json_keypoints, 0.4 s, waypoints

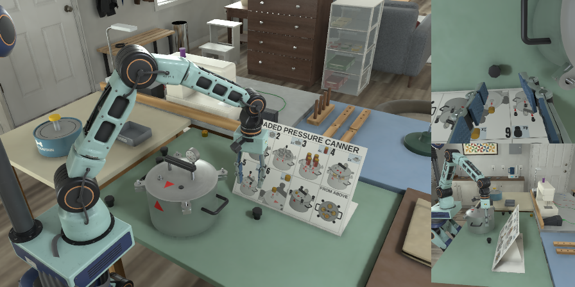R 463 -286 930, 0 0 -100, -20 98 0, 58. Base. Camera -410 -775 1692, 69 49 -53, 56 -83 -4
{"arm": {"points": [463.5, -286.3, 1049.7, 471.2, -323.9, 929.5, 455.5, -247.8, 929.8]}, "base": [0.0, 0.0, 0.000]}

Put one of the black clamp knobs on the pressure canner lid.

{"arm": {"points": [475.6, -309.6, 949.4, 498.9, -341.2, 829.5, 453.0, -278.4, 829.3]}}
